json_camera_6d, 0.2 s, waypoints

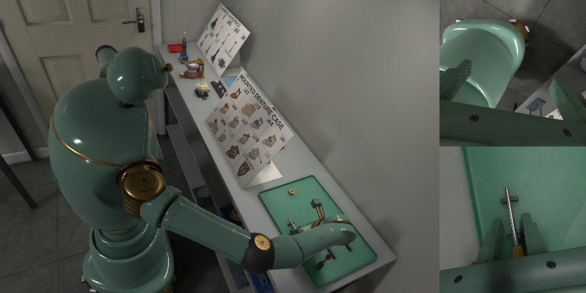R 277 301 965, -31 30 90, 90 -23 38, 26. L -444 37 1405, -9 85 51, 78 -26 57, 110. Base. Camera 1744, 11 -68 -72
{"right": {"position": [0.277, 0.301, 0.965], "rotation": [-0.318, -0.928, 0.193, 0.895, -0.227, 0.384], "gripper": 0.026}, "left": {"position": [-0.444, 0.037, 1.405], "rotation": [-0.620, -0.451, 0.642, 0.779, -0.262, 0.570], "gripper": 0.110}, "base": [0.000, 0.000, 0.000]}

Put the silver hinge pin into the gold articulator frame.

{"right": {"position": [0.277, 0.302, 0.965], "rotation": [-0.318, -0.928, 0.194, 0.895, -0.227, 0.383], "gripper": 0.000}, "left": {"position": [-0.444, 0.037, 1.405], "rotation": [-0.620, -0.451, 0.642, 0.779, -0.262, 0.569], "gripper": 0.110}, "base": [0.000, 0.000, 0.000]}
